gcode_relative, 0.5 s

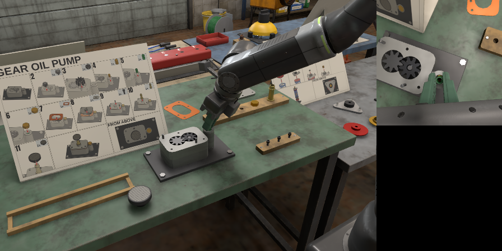R 502 188 928, 37 15 -91, 38 -93 0, 11. Camera -122 593 1401, 74 -40 -54, -49 -87 -3

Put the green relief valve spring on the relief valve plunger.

G91 G1 X0.0 Y0.0 Z0.0 A0.0 B0.0 C0.0 S25.2
